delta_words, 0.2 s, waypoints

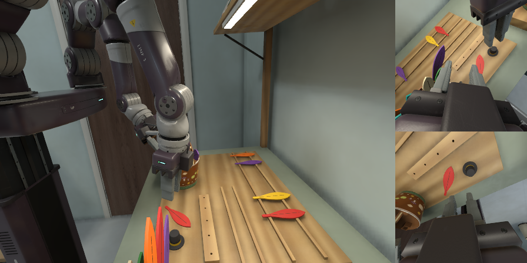R -83 270 397, -15 98 10, -33 4 -94, 24. L -96 220 529, 63 64 -45, -75 35 -56, 40. Base. Camera 413, -2 30 96, 100 6 0

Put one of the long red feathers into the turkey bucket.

R left 3 up 47 near 23 tipnear 1 ccw 6 L left 16 down 41 near 9 tipaway 5 ccw 2 tipleft 14 B500500500
